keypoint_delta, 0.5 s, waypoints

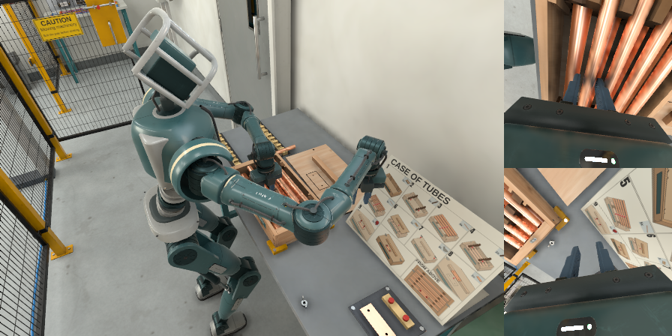R 286 758 680, -1 100 -1, 100 1 -4, 30. L -10 868 845, 0 100 1, 91 0 42, 28. Base. Camera 941, -5 66 75, 100 8 0

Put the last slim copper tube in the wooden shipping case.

R500500500 L500456514498500494504500504 B500500500
